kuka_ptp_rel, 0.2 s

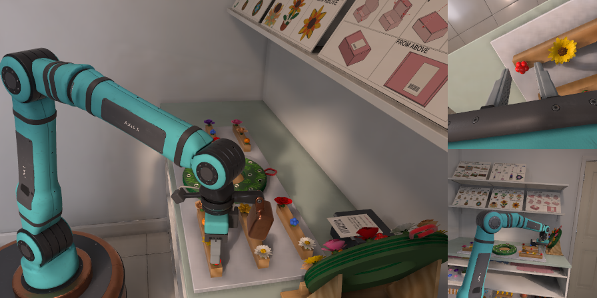R joints 30 7 96 0 77 -30, 634 -332 919, 0 0 -100, 0 100 0, 37. Base. Camera 629 -953 1499, 2 89 -46, 100 0 4

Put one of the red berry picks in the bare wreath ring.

PTP_REL {A1 0.01, A2 0.22, A3 0.91, A4 0.00, A5 -1.14, A6 -0.01}
